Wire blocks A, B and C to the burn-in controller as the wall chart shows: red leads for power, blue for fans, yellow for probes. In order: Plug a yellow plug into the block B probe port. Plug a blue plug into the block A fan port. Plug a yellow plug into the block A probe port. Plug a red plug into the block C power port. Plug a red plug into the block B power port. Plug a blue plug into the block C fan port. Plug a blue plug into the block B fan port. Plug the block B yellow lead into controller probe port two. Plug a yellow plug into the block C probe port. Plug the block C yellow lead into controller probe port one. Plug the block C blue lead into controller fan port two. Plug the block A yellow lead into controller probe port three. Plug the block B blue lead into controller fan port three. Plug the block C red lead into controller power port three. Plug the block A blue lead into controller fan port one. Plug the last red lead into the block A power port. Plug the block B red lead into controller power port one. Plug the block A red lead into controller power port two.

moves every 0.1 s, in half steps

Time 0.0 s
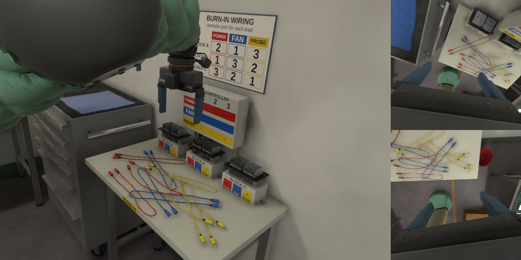C523 R494570433500600500580500440110e476501307 L432564563500600500580500440110e309538568

R497496498 L496498500
R496496500 L494498499
R492496502 L491496499 B501499499
R488498505 L485496503 B502498498
R487498506500498500500 L481496505500498500500 B503497497
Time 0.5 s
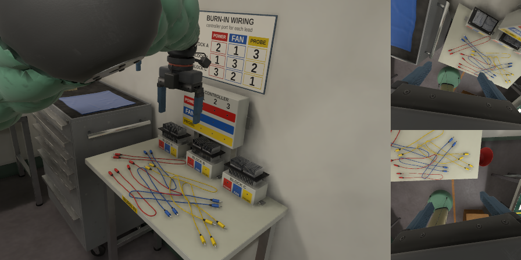C523 R493570433500600500580500440110e476501307 L432564563500600500580500440110e309538569

R484496507 L475498506 B503495496
R481496510 L471498506500498500500 B504494495
R475496511501498498500 L466496506 B506493494
R473496515500496500500 L463496509500498500500 B506493493
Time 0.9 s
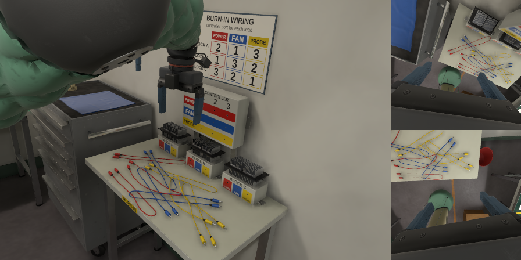C523 R493570432500600500580500440110e478499307 L432564562500600500580500440110e309538570

R470496517500496500500 L456498512500496500500 B507492493
R467496518 L452498512500496500500 B507491492
R463496521500496500500 L449496513500496500500 B508489491
R464498519 L448496512500496500500 B509489491
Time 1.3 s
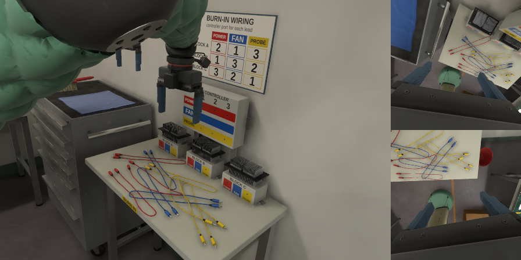C523 R493570433500600500580500440110e480495307 L432564563500600500580500441110e309539573

R465498520500496500500 L446496512500496500500 B509489490
R461496522500496500500 L441498514500496500500 B509488489
R456496524500496500500 L435498516500496500500 B510487489
R458496526502496501500 L438498516500496500500e452508507 B510488490
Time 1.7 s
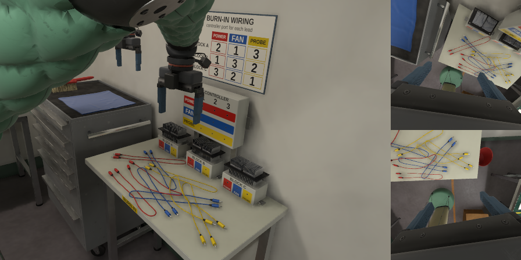C523 R493570432500600500580500440110e484490308 L432564562500600501580500440110e310541575

R456496525500494500500 L438498516498496499500e453504505 B510487489
R454496526500494500500 L434496517498496499500 B511486488
R458498524500496500500 L436498514499496502500 B511487488
R460498525502496501500 L437498517499494502500 B511487489
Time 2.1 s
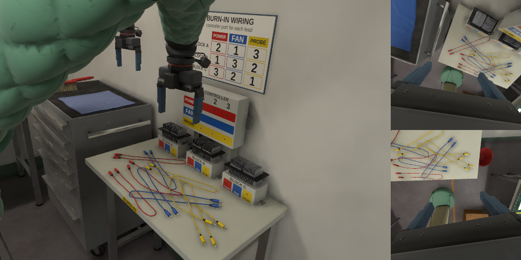C523 R493570432500600500580500440110e488484309 L432564563500600500580500440110e311542577

R457496527500496500500 L435498517500494500500 B511487489
R456496526500496500500 L436496515 B510487489
R457496525500496500500 L439496515500496500500 B510487489
R458496521502496501500 L440496514 B510488489
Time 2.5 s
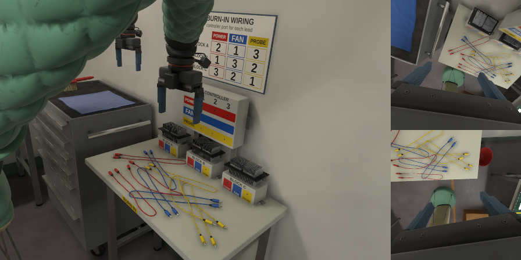C523 R493570433500600500580500440110e492479311 L432564563500600500580500440110e311544578

R461496521500496500500 L442498515500496500500 B509488489
R465498522500496500500 L447498513500496500500e460504499 B508489490
R466498521500496500500 L451496511500496500500 B508490491
R467498517500496500500 L453496512500496500500 B508490492
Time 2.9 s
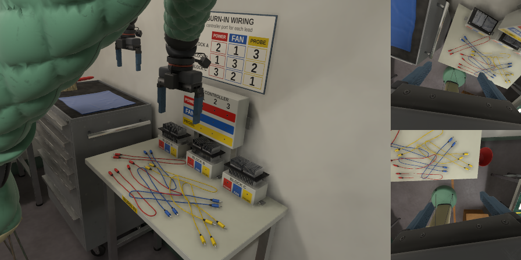C523 R493570432500600500580500440110e494475312 L432564562500600500580500440110e311544578

R470496516 L457498512 B508491492
R475498514502498501500 L462498509499498502500 B507492493
R476496513502496501500 L466496507500498500500 B506493494
R482498508 L471496504500498500500 B504494495
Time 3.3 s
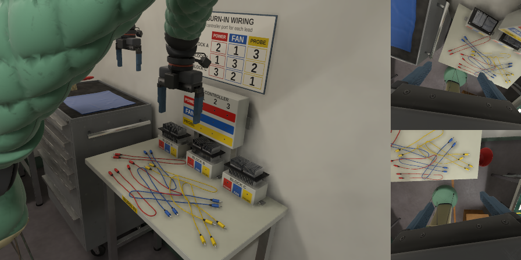C523 R493570433500600500580500440110e497472313 L432565563500600500580500440110e312546578

R483498507 L475496504500498500500 B504495495
R485498505 L480496503 B503496497
R490498505500498500500 L487498502500498500500 B502497498
L492498499
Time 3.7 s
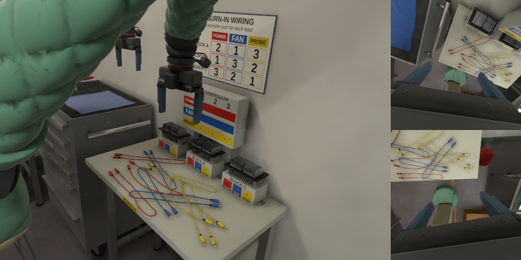C523 R493570433500600500580500440110e498471313 L432564563500600500580500440110e312547577

R496496499
hold
hold
L499498497
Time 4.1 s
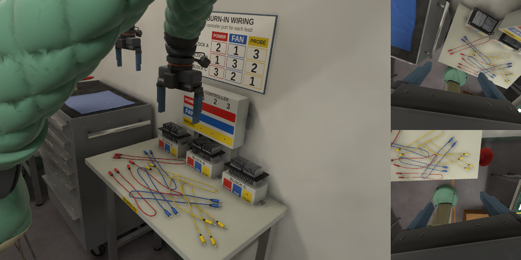C523 R493569433500600500580500440110e498471313 L432564563500600500580500440110e312547577

hold
hold
hold
E510502
E535507
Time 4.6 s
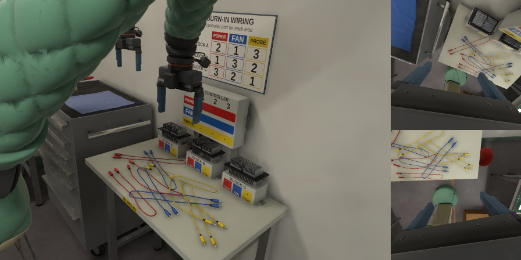C523 R493570433500600500580500440110e498471313 L432565563500600500580500440110e312547577

E566514
E586518
E587518
E564513
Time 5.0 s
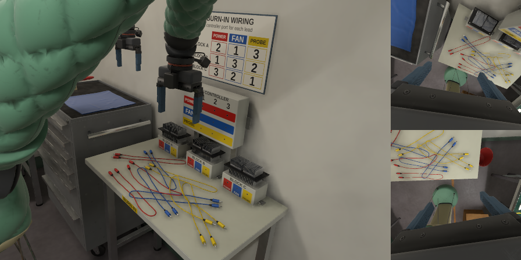C523 R493569433500600500580500440110e498471313 L432565563500600500580500440110e312547577

hold
hold
hold
hold
